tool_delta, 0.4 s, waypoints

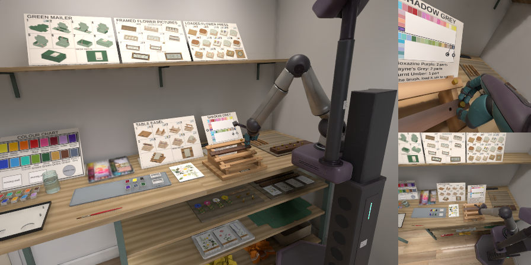R 277 459 1298, -13 95 29, 36 -23 90, 16, tips 15 28 123, 24 58 124, 6 59 125, -10 43 57, -22 41 51. Base. Camera 580, -1 27 96, 100 4 0

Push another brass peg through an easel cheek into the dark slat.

R500500501500500500516t500499500i499510501m500511500r500498510l501498508 B500500500
